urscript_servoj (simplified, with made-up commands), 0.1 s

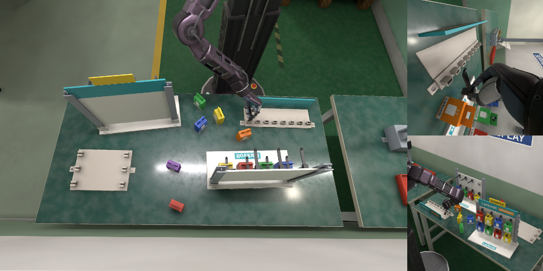R joints 36 46 -102 93 -50 -29 54, 404 -124 93, 66 -14 -73, 21 98 0, 3, tips 11 28 104, 14 50 105, 5 37 56, -8 34 50, -18 33 45. Torso joints 823. Base. Camera 746 -446 920, -33 11 -94, 20 98 4
servoj([0.6348, 0.7971, -1.7771, 1.6266, -0.8704, -0.5060, 0.9390])
rq_move(246)
set_thumb([0.011, 0.028, 0.104])
set_index([0.014, 0.050, 0.105])
set_middle([0.005, 0.037, 0.056])
set_ring([-0.008, 0.034, 0.050])
set_little([-0.018, 0.033, 0.045])
set_torso([0.823])
set_base([0.000, 0.000, 0.0000])

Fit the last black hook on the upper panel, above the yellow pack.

servoj([0.7402, 0.8677, -1.7965, 1.6769, -0.7910, -0.4366, 0.9160])
rq_move(255)
set_thumb([0.015, 0.050, 0.095])
set_index([0.017, 0.028, 0.095])
set_middle([0.005, 0.037, 0.055])
set_little([-0.017, 0.033, 0.044])
set_base([0.000, 0.000, 0.0001])
